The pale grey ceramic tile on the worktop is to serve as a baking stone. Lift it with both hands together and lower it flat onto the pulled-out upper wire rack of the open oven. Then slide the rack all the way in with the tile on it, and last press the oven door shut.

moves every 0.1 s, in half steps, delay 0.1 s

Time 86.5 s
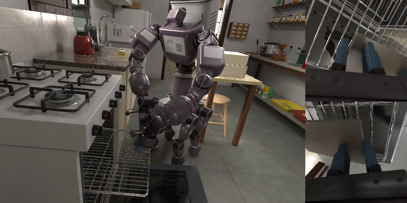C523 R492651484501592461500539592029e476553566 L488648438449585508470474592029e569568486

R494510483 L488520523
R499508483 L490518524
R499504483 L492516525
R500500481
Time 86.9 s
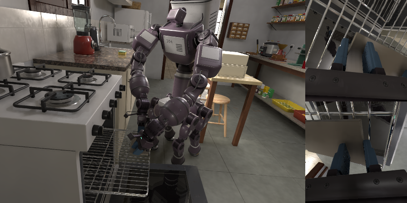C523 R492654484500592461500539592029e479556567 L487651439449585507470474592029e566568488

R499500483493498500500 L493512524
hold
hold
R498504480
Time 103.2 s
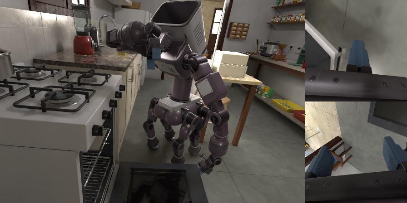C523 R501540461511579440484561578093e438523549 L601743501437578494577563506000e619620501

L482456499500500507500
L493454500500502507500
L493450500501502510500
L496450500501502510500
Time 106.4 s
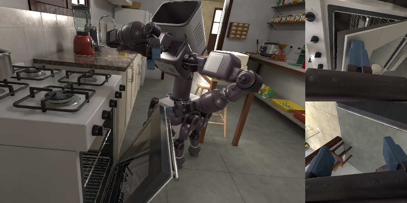C523 R501540461511579440484561578093e438523549 L522617504402516510516599500000e621555460

L396450503498502515500
L398456502498504511500e453558486
L403464503e443556487
L407470503499502506500e441552486
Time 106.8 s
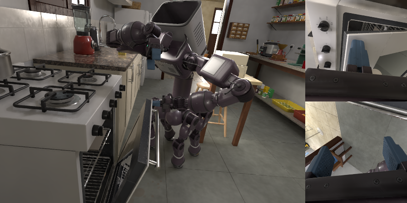C523 R501540461511579440484561578093e438523549 L502607504401507512507600500000e612567458

L415476503500502504500
L419482503
L425484502499504502500
L433488502
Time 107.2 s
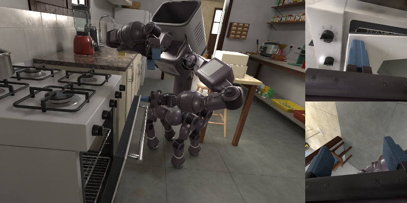C523 R501540461511579440484561578093e438523549 L484602505401505513505600500000e599575455

L445492502
L452494502
L457496502e455508494
L458496500499502502500e452498490
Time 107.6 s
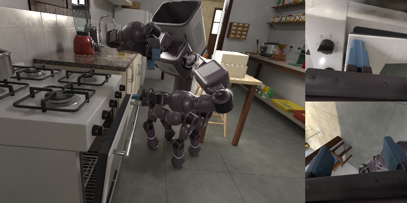C523 R501540461511579440484561578093e438523549 L473600506401504514504600500000e589579454

L458498500e449490488
L458498500e446486489
L460496502e451490492
L464496502e461496495
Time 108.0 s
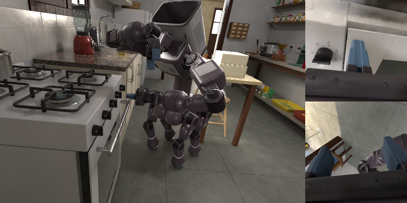C523 R501540461511579440484561578093e438523549 L464600506401504515504600499000e578577452

L471498501
L481498500500502500500
L493498500
hold
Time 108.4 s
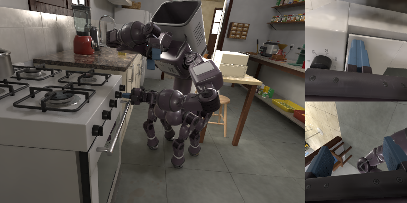C523 R501540461511579440484561578093e438523549 L459600506401504516504600499000e575577452

hold
L507498500
L522498499
L545500499
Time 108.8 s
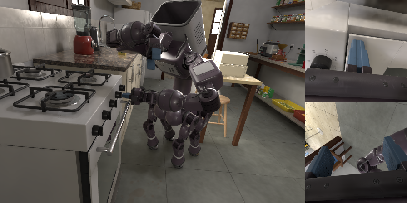C523 R501540461512579440484561578093e438523549 L460599506401504516504600499000e577577452

L561498499500500500510
L569498497500500500507
L568498496500500500536
L562500493
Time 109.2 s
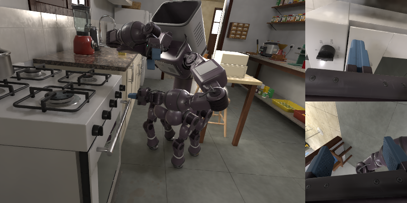C523 R501540461512579440484561578093e438523549 L473599505401504516504600499010e589572452

L556498489502500501540
L549500487502500501540
L544500484499500502540
L533500487499500502540
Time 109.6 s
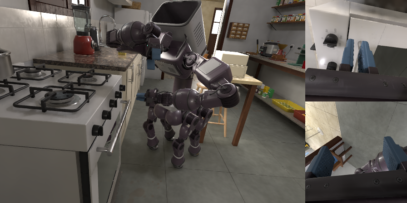C523 R501540461512579440484561578093e438523549 L484599503401504515504600500027e600567453

L524498491500500500540
L512500495500500500540
L504500498500500500540
L500500500500500500540
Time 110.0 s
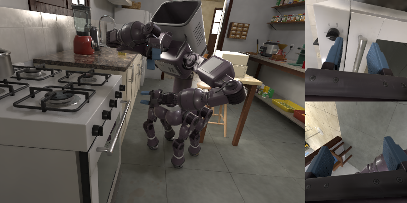C523 R501540461511579440484561578093e438523549 L489599501401504516504600499061e603564454

hold
L500500500
hold
hold
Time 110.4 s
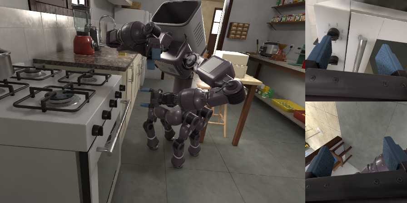C523 R501540461511579440484561578093e438523549 L489599501401504516504600499087e603564454

hold
hold
hold
hold
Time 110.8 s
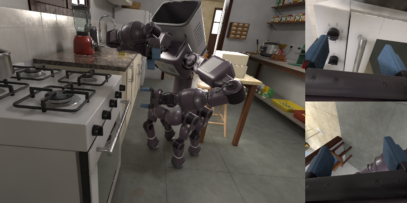C523 R501540461511579440484561578093e438523549 L488599501401504516504600499094e603564454

hold
hold
hold
hold
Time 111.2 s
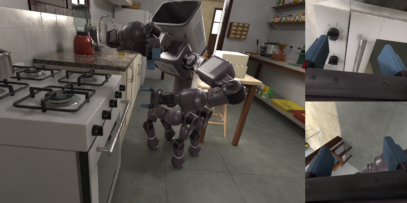C523 R501540461511579440484561578093e438523549 L488599501401504516504600499094e603564454

done
